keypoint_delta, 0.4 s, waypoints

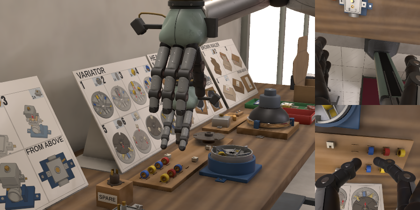R 66 356 1233, -1 100 -6, -28 -6 -96, 19, tips 0 -19 145, 23 100 131, 0 18 147, -23 100 131. L 47 158 820, 0 100 0, 42 0 91, 126, tips 0 76 145, 23 -74 147, 0 -74 147, -23 -74 147. Base. Camera 1309, 0 21 98, 100 0 0

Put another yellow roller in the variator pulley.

R432518481501500494492500507t500500500i500502498m500500500r500502498 L501500499499499501499500501 B500500500
